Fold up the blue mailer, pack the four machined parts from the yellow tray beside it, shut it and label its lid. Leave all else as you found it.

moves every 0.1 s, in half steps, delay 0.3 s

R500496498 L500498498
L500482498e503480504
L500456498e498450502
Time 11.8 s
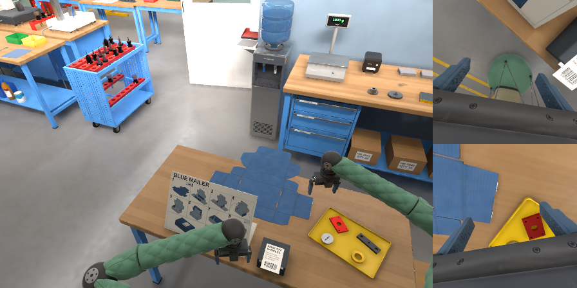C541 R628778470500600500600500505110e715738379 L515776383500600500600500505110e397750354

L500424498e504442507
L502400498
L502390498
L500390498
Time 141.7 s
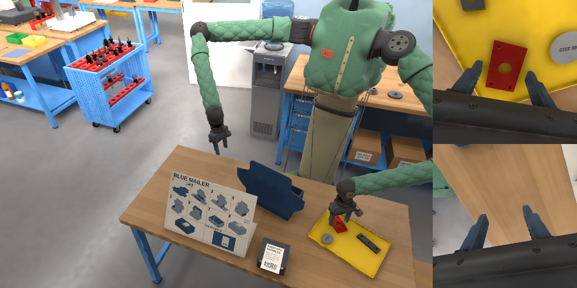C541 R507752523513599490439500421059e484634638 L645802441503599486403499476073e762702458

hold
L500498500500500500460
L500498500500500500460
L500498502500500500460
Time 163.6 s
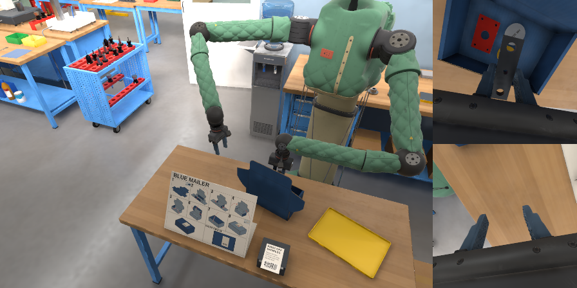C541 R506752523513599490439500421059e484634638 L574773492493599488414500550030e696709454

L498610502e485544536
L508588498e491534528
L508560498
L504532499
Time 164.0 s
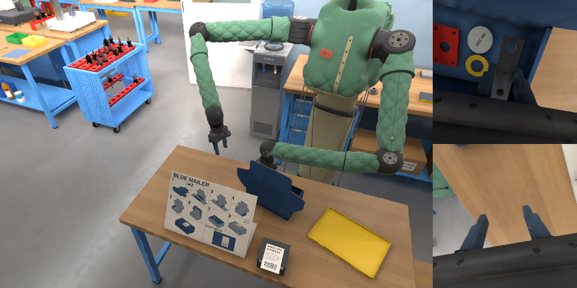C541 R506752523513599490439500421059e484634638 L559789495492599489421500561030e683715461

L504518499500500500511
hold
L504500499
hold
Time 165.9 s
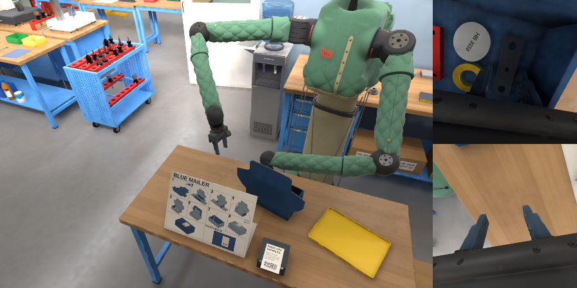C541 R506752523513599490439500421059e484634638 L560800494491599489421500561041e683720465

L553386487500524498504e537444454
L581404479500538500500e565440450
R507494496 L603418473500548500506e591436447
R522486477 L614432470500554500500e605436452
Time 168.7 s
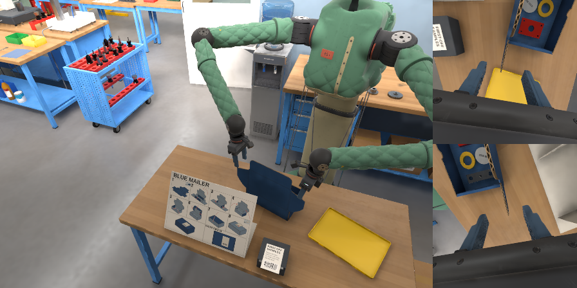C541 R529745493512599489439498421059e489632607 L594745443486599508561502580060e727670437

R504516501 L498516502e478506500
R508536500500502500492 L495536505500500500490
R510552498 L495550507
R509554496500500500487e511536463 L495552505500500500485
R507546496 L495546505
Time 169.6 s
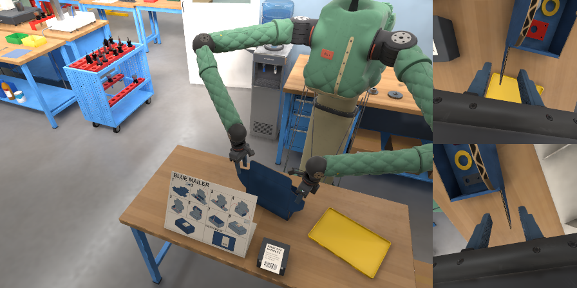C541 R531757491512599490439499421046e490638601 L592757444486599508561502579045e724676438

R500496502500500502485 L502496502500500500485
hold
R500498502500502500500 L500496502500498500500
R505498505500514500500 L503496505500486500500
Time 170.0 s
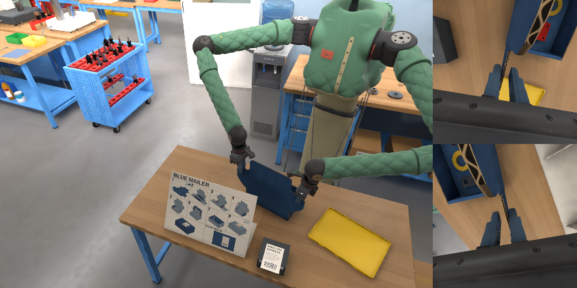C541 R532759491512599489439498421016e490639601 L592759445487599508561502579015e723677438

R508498511498528500500 L506498511500472502500
R513498514498542500500e503504493 L509498516498458502500e501508504
R517498515498552500500e503504493 L510498520500448502500e501510504
R519498514498558498500e504508489 L509498523500442502500
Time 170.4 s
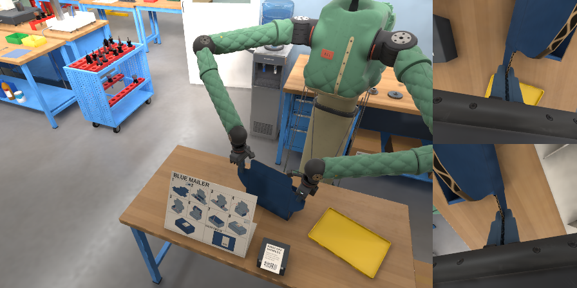C541 R532759491511599489435498424002e490639601 L592759445486599508558502581003e724677438

R521498512500560498500 L507498523500442502500
R520498510500560498500 L503498524500440502500
R520500508498558498500 L501498524500442502500
R522500508498558498500 L499498525500442502500
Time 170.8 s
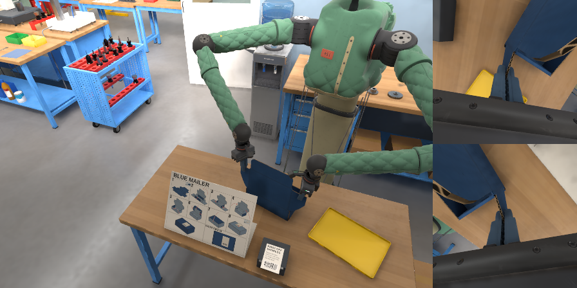C541 R535759494506599484413497450002e490638603 L594759448483599502527503596003e727678439

R524500505498558498500e508520478 L497498525500442502500
R523500503498558498500e510520471 L495498526501440504500
R525500501498558498500 L495500524501442504500
R524500499498558498500 L493498524501442504500e471528508
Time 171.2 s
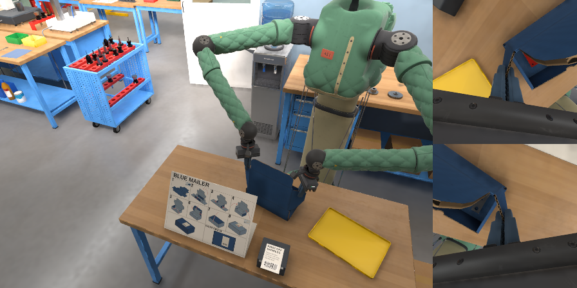C541 R539760495499598481400497491002e489640603 L594760452482598494485503599003e728683440

R522500498496558499500 L490498522501444504500
R522500498494556499500 L490500522499444506500
R523504501488552502500e510536480 L493502524496446511500
R527512513478542511500e508540488 L502512530486458519500
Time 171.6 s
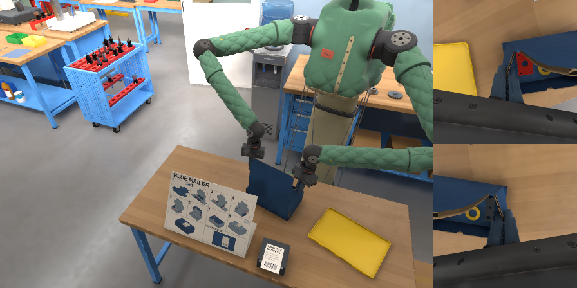C541 R543760495492598481406498533002e490644600 L593760457483598487445502584003e725688442

R530520525467528519500e506554501 L513520536473474528500
R531530532460514526500e506568509 L522530538464488532500
R528536535457504531500e510580510 L526536538458496533500
R525540532458500533500e514584507 L523540532458500533500
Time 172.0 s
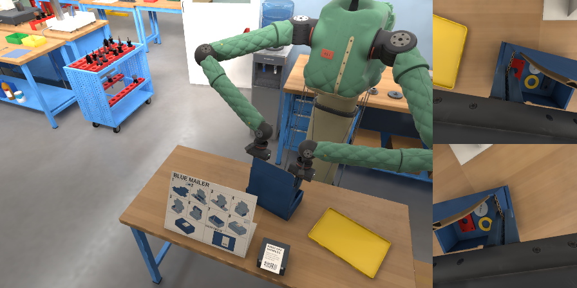C541 R548761495481595476424501565002e492650598 L592761461482595475418499558003e724695445

R522546530458500533500e519590502 L522544530458500533500
R520548527459500531500e526590497 L519546525460500533500
R517550523459500531500e529590494 L517550523460500533500
R513542516467500527500 L512542518465502528500
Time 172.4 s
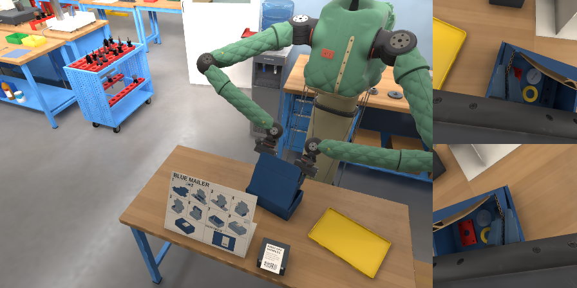C541 R553768501459577451427505568003e493665602 L596768468463577449416495554003e732705451

R511532512475500519513 L509534514473502520514
R506518509486498511500 L506518509486500511500
R503508505497498505500
R503500504 L501498504
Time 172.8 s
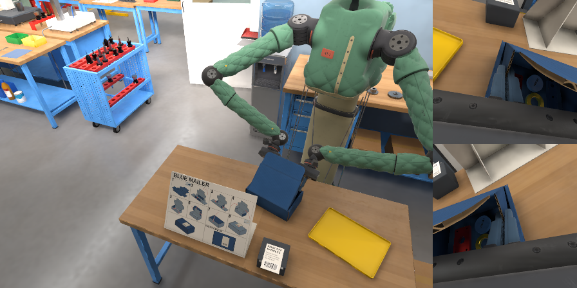C541 R557777505445549433426509567003e498683601 L599777472448549430417492556003e738716460

R505496505 L503498505
R517486523e500498498 L517486523e501496496
R535474544e498512521 L532472547e512496498
R547464558e499530545 L543464561e519498504
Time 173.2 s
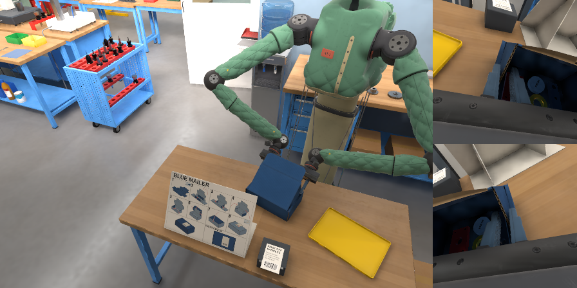C541 R557779506443542429425509566016e500687601 L600779473446542427418491556017e739719462

R547462562e500528541 L545462562e522502508
R532472545 L534474544e513502505
hold
L500498500
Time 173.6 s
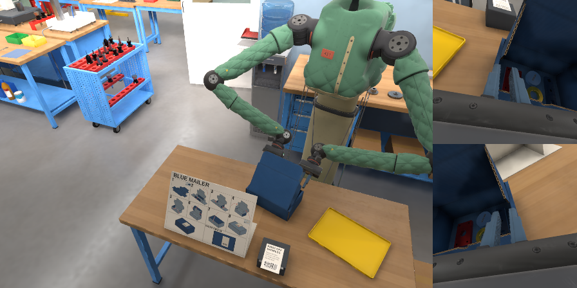C541 R563775513443543430425509566016e500690606 L605775480446542428418491556017e742719462

hold
hold
hold
R505496505
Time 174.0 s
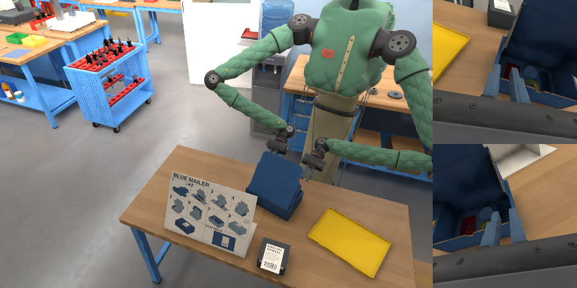C541 R567772519443543430425509566016e500692609 L610772486446542427418491556017e744719463

R505496505 L505496505
hold
hold
hold
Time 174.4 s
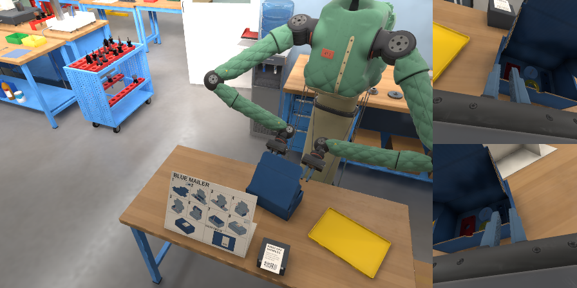C541 R567772518443543430425509566016e500692609 L609772486446542427418491556017e744719463

R487492515500496471506 L510486510498512488505
R473484530502494442512e449434608 L523474522498524478511
R466476542502492428500e445412638 L526466529496530472500
R469474539501492424518e454410642 L527468531496532470517
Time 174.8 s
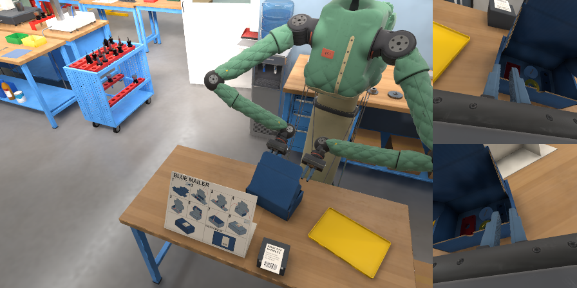C541 R568772519443543430425509566016e500692609 L610772486446542427418491556017e744719463

R468474531502490422500e465410640 L522468526496532470500
R471472520502490422525e476416623 L519470523498530470522
R474466511503490424500e487422595 L512468520498530470500
R476464503503490424506e489424566 L510468520498530470506
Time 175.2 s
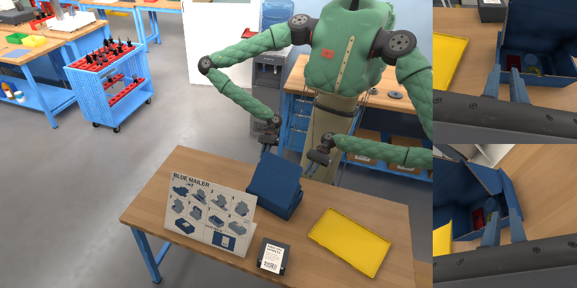C541 R562769525471563428434541563016e490677634 L615766491441551437430507571017e749710458

R478460494503490426500 L506468519496530472500
R482460489502490430506 L502470520496528472506
R485458485501492434500 L499470516497526474500e469454470
R484460483502494440500 L497472515499524476500e465454470
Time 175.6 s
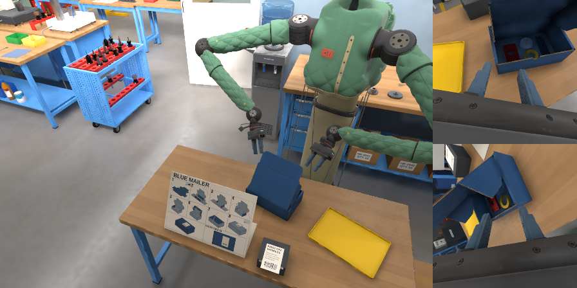C541 R556763528513569429460569560047e487661656 L618760495441563449451522584045e750699452

R486460480502494440506 L495472515500524478506e464454473
R487462478501492436500e495458417 L491468516497526476500
R489462476502490430507e498486421 L487466517496528472506
R495466466503490424500 L481462518498530470500
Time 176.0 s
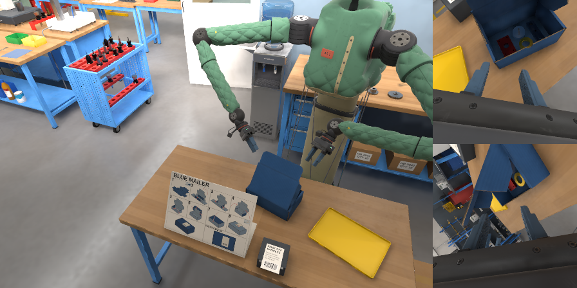C541 R552755525546555431493580560053e485646653 L617755499444572459473531591051e745690446

R505474456503490426500 L477460517498532468506
R535486440502492438500 L477462517498530470500
R561492430501494453495 L475462517496530470505
R571496437499498474500 L475462517496530470500
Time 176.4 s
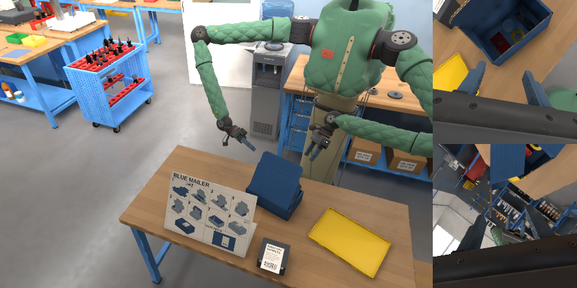C541 R549748519571526435529573561066e484641639 L614748502452581468498536593063e734680440

R560498453500500490465 L475462515498530470506
R538496476 L475460515498530472500e420438490
R517498494500500500460 L477464517497528474503e425444493
L480470514497524476500e434454497
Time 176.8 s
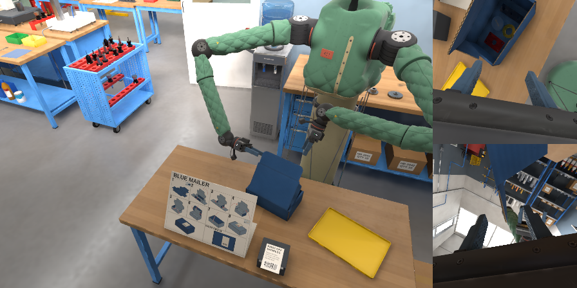C541 R558746506579501439549559564061e486653622 L608741505464590475527536589074e718669436

L482476510498518480500e447464499
L487480507499514486500
L493486506500512490500
L498490502
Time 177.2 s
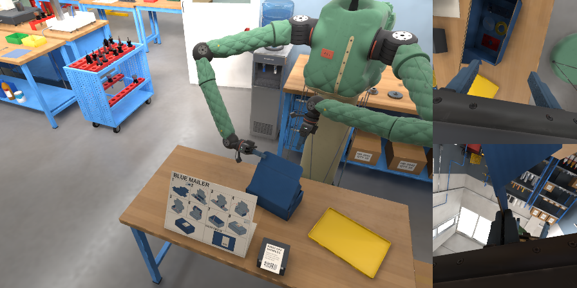C541 R562746503579500439550559564002e487655619 L603734508478595479550530581083e703658434

L502494502500502498503
L504498501
hold
hold
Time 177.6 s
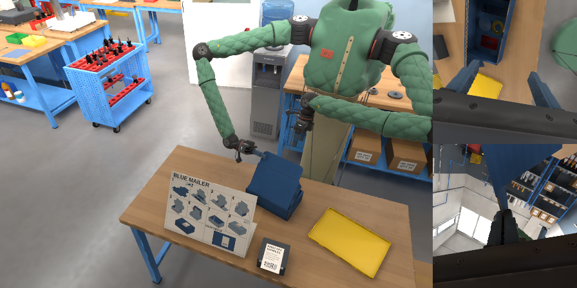C541 R562746503579499439550559564002e487655619 L600731509484597480559526576083e697653434

hold
hold
hold
hold
L504500497
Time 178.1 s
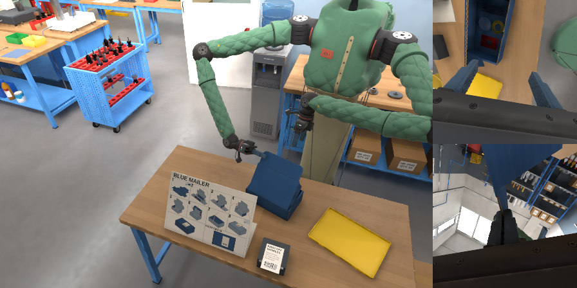C541 R562746503579499439550559564002e487655619 L600731510484597480559526576086e697653434

hold
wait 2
R505502505488500511500
R510508510474500522500e503524504
R513514514463502530500e504530507
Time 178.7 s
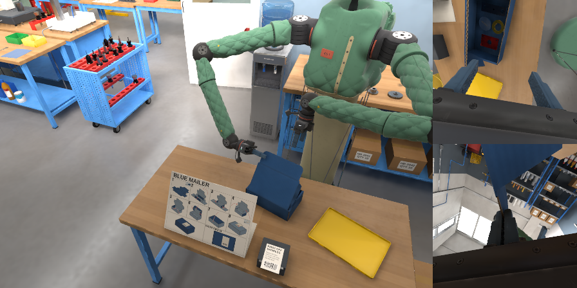C541 R562746503579499439550559564002e487655619 L600731509484597480559526576086e697653434

R513518516456502535500
R513520514453500538500
R513524514451500539500
R513526514451502539500
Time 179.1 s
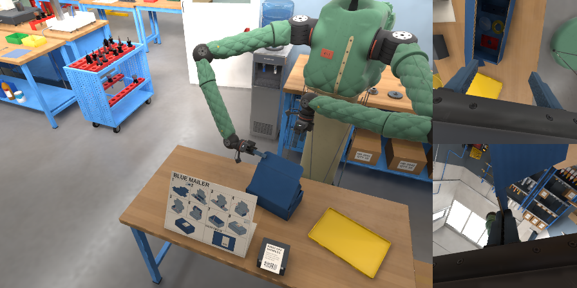C541 R563748505579499439542574553002e487658622 L600731509484597480559526576086e697653434

R513528512451502539500
R510530510451502539500
R510530510451502539500 L502500500
R508530509453502538500e511544506 L489510498
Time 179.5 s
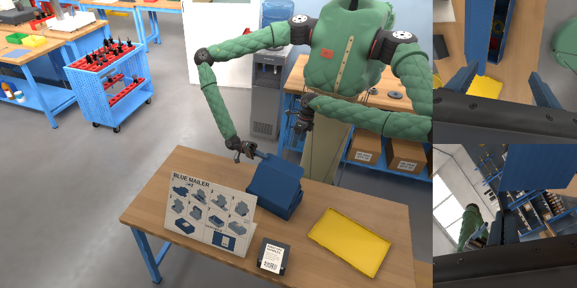C541 R566753508579500439519595524002e488667627 L600731509484597480559526576086e697653434

R507532505453502538500 L473524497
R505532503451502539500 L456540495
R505532503452502536500 L445550493
R505532503452502536500 L439556492
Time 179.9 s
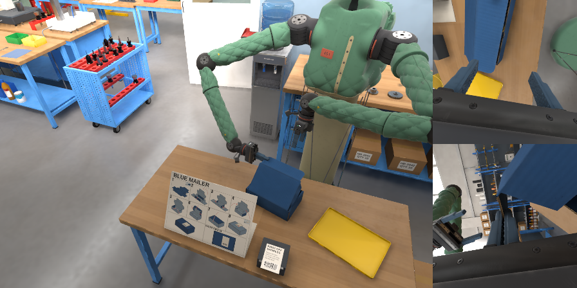C541 R567760510579500439492599489002e490676632 L599732509484597480559526576086e696654434

R502530500454502536500 L439556492e448532517
R502524500463502530500 L439556492e447530519
R502518498472502522500 L441558490
R502508498484502513500 L447566490
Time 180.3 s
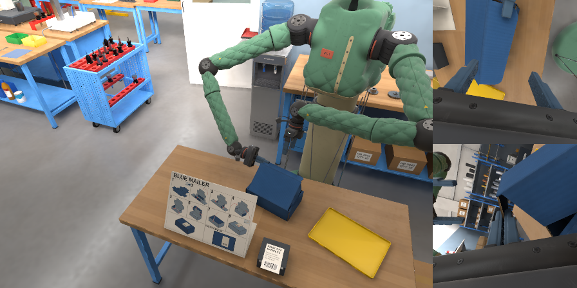C541 R568767510579500439467584456002e493685635 L588743507484597480559526576086e688660437

R502502500 L457570488498500502497
L471572486
R502496500500502500518 L482568483e483536516
L491552484500500500490
